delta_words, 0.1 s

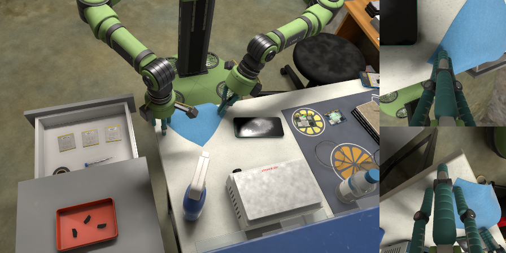R -43 778 468, 1 100 -2, -25 2 97, 40. L 146 775 528, -37 88 -31, -68 -48 -56, 2. Camera 1051, 5 86 51, 100 -5 0

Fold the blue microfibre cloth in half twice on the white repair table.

R down 2 near 1 tipaway 0 close 1 L right 2 down 4 tipaway 0 close 2
